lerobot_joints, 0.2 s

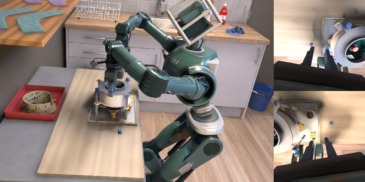R joints 119 43 -99 116 -66 90 -120, 372 -146 193, -1 0 -100, 21 -98 0, 32. L joints 117 44 -98 110 -68 93 -127, 404 169 199, -1 0 -100, -21 -98 0, 32. Torso joints 304. Base. Camera 389 1326 800, -7 -89 -45, -99 3 9
{"right_j1.pos": 118.6, "right_j2.pos": 42.9, "right_j3.pos": -99.3, "right_j4.pos": 116.4, "right_j5.pos": -66.4, "right_j6.pos": 90.3, "right_j7.pos": -120.2, "right_grip.pos": 29, "left_j1.pos": 116.5, "left_j2.pos": 44.5, "left_j3.pos": -98.3, "left_j4.pos": 110.1, "left_j5.pos": -68.4, "left_j6.pos": 93.4, "left_j7.pos": -127.2, "left_grip.pos": 29, "t1.pos": 304.3, "forward.pos": 0.0, "left.pos": 0.0, "turn_left.pos": 0.0}

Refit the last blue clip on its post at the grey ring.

{"right_j1.pos": 114.9, "right_j2.pos": 48.1, "right_j3.pos": -102.6, "right_j4.pos": 116.9, "right_j5.pos": -72.3, "right_j6.pos": 88.4, "right_j7.pos": -125.3, "right_grip.pos": 29, "left_j1.pos": 115.2, "left_j2.pos": 52.5, "left_j3.pos": -100.7, "left_j4.pos": 118.8, "left_j5.pos": -71.4, "left_j6.pos": 91.4, "left_j7.pos": -127.0, "left_grip.pos": 29, "t1.pos": 304.3, "forward.pos": 0.1, "left.pos": 0.0, "turn_left.pos": 0.0}
